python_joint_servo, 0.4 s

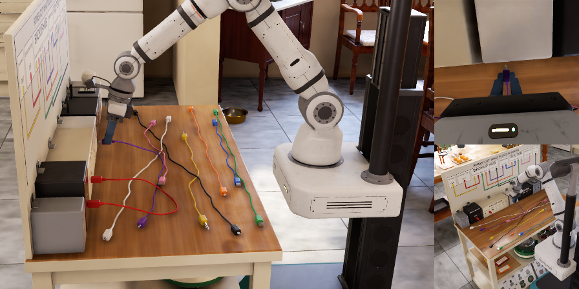R joints 3 32 98 2 35 -6, 669 -25 815, 27 1 -96, 3 -100 0, 14. Torso joints 347. Base. Camera 555 1654 1471, -11 -92 -37, -99 11 3
arm.servo_j([0.049, 0.550, 1.716, 0.034, 0.604, -0.104])
arm.gripper.move(0.014)
torso.move(0.347)
base.move(0.000, 0.000, 0.000)

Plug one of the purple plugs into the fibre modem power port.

arm.servo_j([0.046, 0.594, 1.642, 0.032, 0.635, -0.097])
arm.gripper.move(0.000)
